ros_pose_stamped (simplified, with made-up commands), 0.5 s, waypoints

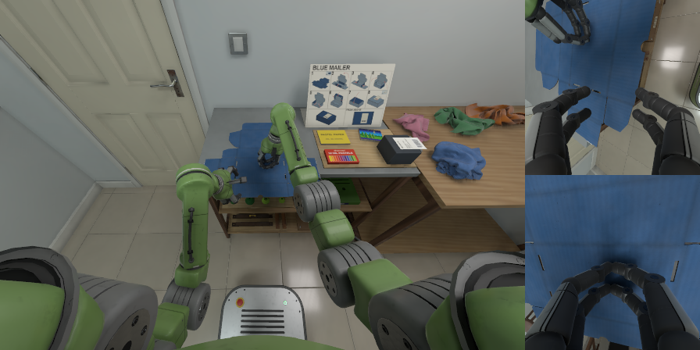R 630 -12 876, 1 21 -98, 2 -98 -21, 0, tips 18 -6 147, 18 6 145, -18 3 145, -18 -9 146. L 475 114 926, 54 -18 -82, -84 -15 -52, 63, tips 18 40 147, 18 -39 147, -18 -41 147, -18 39 147. Base. Camera 103 1 1466, 62 1 -79, 1 -100 0
right_pose: {position: {x: 0.6297, y: -0.0124, z: 0.8757}, orientation: {x: -0.994, y: -0.012, z: -0.005, w: 0.106}}
right_gripper: {position: 0.0000}
right_thumb: {thumb_x: 0.0184, thumb_y: -0.0060, thumb_z: 0.1467}
right_index: {index_x: 0.0184, index_y: 0.0057, index_z: 0.1446}
right_middle: {middle_x: -0.0184, middle_y: 0.0026, middle_z: 0.1448}
right_ring: {ring_x: -0.0184, ring_y: -0.0094, ring_z: 0.1464}
left_pose: {position: {x: 0.4748, y: 0.1144, z: 0.9261}, orientation: {x: -0.708, y: 0.639, z: -0.276, w: 0.120}}
left_gripper: {position: 0.0635}
left_thumb: {thumb_x: 0.0184, thumb_y: 0.0400, thumb_z: 0.1467}
left_index: {index_x: 0.0184, index_y: -0.0395, index_z: 0.1465}
left_middle: {middle_x: -0.0184, middle_y: -0.0406, middle_z: 0.1465}
left_ring: {ring_x: -0.0184, ring_y: 0.0395, ring_z: 0.1465}
base: {forward: 0.0000, left: 0.0000, turn_left: 0.000}

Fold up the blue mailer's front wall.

right_pose: {position: {x: 0.6290, y: -0.0111, z: 0.8615}, orientation: {x: -0.994, y: -0.011, z: -0.001, w: 0.104}}
right_gripper: {position: 0.0003}
right_thumb: {thumb_x: 0.0184, thumb_y: 0.0196, thumb_z: 0.1314}
right_index: {index_x: 0.0184, index_y: -0.0254, index_z: 0.1245}
right_middle: {middle_x: -0.0184, middle_y: -0.0288, middle_z: 0.1236}
right_ring: {ring_x: -0.0184, ring_y: 0.0258, ring_z: 0.1243}
left_pose: {position: {x: 0.4963, y: 0.0676, z: 0.8626}, orientation: {x: -0.703, y: 0.645, z: -0.276, w: 0.118}}
left_gripper: {position: 0.0638}
left_thumb: {thumb_x: 0.0184, thumb_y: 0.0400, thumb_z: 0.1470}
left_index: {index_x: 0.0184, index_y: -0.0405, index_z: 0.1465}
left_middle: {middle_x: -0.0184, middle_y: -0.0402, middle_z: 0.1465}
left_ring: {ring_x: -0.0184, ring_y: 0.0405, ring_z: 0.1465}
base: {forward: 0.0000, left: 0.0002, turn_left: 0.000}
